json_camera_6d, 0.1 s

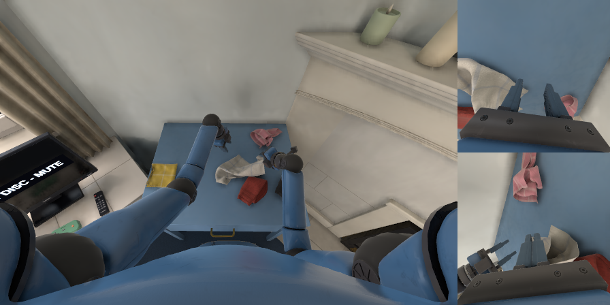R 169 13 827, -28 -13 95, 59 76 27, 5. L -10 -35 914, 28 42 87, 30 -89 33, 44. Base. Head 0 56. Camera 987, 0 -56 -83
{"right": {"position": [0.169, 0.013, 0.827], "rotation": [0.757, -0.640, 0.134, 0.592, 0.758, 0.275], "gripper": 0.005}, "left": {"position": [-0.010, -0.035, 0.914], "rotation": [-0.912, -0.167, 0.374, 0.300, -0.894, 0.332], "gripper": 0.044}, "base": [0.000, 0.000, 0.000], "head": [0.000, 0.981]}

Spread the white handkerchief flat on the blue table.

{"right": {"position": [0.169, 0.013, 0.827], "rotation": [0.757, -0.639, 0.134, 0.592, 0.758, 0.275], "gripper": 0.000}, "left": {"position": [0.000, -0.030, 0.913], "rotation": [-0.871, -0.306, 0.384, 0.434, -0.845, 0.312], "gripper": 0.044}, "base": [0.000, 0.000, 0.000], "head": [0.000, 0.982]}
